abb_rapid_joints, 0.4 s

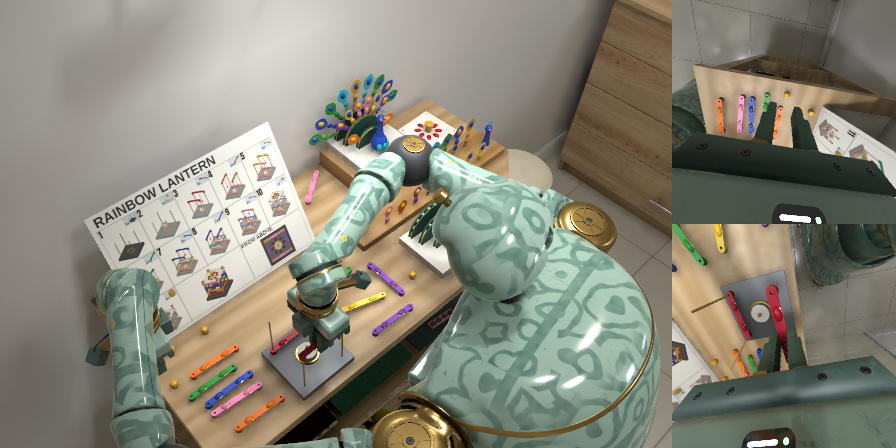R joints 110 -5 -91 97 -117 105 -14, 382 104 135, 0 1 -100, -99 14 0, 11. L joints 99 49 -79 86 127 -121 -25, 579 317 132, 0 1 -100, 98 -22 0, 22. Torso joints 219. Base. Camera -29 555 1166, 42 -50 -76, -77 -64 0
T_ROB_R: MoveAbsJ [110.3,-4.9,-91.0,96.7,-116.9,105.4,-13.7], vmax, fine, tool0;
T_ROB_R: g_MoveTo 10.9;
T_ROB_L: MoveAbsJ [99.2,49.2,-79.1,85.5,127.5,-120.5,-25.5], vmax, fine, tool0;
T_ROB_L: g_MoveTo 21.9;
Set_torso [219.2];
Set_base [0.0,0.0,0.0];

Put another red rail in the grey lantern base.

T_ROB_R: MoveAbsJ [102.7,-5.4,-97.5,96.1,-121.9,98.7,-10.3], vmax, fine, tool0;
T_ROB_R: g_MoveTo 0.1;
Set_base [0.0,0.1,0.0];
